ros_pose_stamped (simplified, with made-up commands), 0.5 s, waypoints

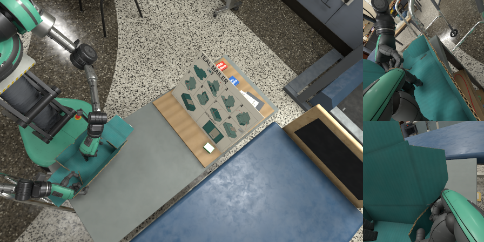R 570 -160 41, 6 79 -60, 97 -18 -14, 23, tips 16 21 107, 16 74 108, 6 44 74, -10 40 66, -22 40 59. L 514 -39 15, 14 -1 -99, 5 100 -1, 60, tips 14 6 125, 13 -93 127, 7 -45 63, -10 -43 56, -22 -42 51. Base. Camera 910 -119 1141, -11 37 -92, 84 53 12
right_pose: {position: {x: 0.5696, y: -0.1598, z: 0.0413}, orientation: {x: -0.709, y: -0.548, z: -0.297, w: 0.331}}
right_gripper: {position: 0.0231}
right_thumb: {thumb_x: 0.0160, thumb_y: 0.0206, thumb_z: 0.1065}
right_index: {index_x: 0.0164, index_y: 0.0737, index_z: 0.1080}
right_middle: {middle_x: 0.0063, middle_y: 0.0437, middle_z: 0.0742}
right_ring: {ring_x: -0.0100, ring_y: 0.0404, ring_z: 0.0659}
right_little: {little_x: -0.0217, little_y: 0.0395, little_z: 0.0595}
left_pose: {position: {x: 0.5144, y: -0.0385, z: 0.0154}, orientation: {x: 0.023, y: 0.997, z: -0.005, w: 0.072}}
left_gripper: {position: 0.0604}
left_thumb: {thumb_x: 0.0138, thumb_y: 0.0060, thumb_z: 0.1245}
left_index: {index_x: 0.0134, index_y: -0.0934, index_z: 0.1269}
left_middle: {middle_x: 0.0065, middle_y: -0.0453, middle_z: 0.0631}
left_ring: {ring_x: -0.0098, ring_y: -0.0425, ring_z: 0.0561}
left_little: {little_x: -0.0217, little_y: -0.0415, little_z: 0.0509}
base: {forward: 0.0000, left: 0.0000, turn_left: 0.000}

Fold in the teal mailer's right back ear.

right_pose: {position: {x: 0.5744, y: -0.1546, z: 0.0350}, orientation: {x: -0.708, y: -0.551, z: -0.294, w: 0.331}}
right_gripper: {position: 0.0200}
right_thumb: {thumb_x: 0.0169, thumb_y: 0.0229, thumb_z: 0.1066}
right_index: {index_x: 0.0168, index_y: 0.0708, index_z: 0.1069}
right_middle: {middle_x: 0.0063, middle_y: 0.0437, middle_z: 0.0737}
right_ring: {ring_x: -0.0101, ring_y: 0.0404, ring_z: 0.0655}
right_little: {little_x: -0.0217, little_y: 0.0396, little_z: 0.0592}
left_pose: {position: {x: 0.5135, y: -0.0372, z: 0.0021}, orientation: {x: 0.023, y: 0.998, z: 0.004, w: 0.066}}
left_gripper: {position: 0.0456}
left_thumb: {thumb_x: 0.0154, thumb_y: -0.0046, thumb_z: 0.1262}
left_index: {index_x: 0.0157, index_y: -0.0913, index_z: 0.1273}
left_middle: {middle_x: 0.0066, middle_y: -0.0454, middle_z: 0.0631}
left_ring: {ring_x: -0.0099, ring_y: -0.0427, ring_z: 0.0559}
left_little: {little_x: -0.0214, little_y: -0.0412, little_z: 0.0512}
base: {forward: 0.0000, left: 0.0001, turn_left: 0.001}
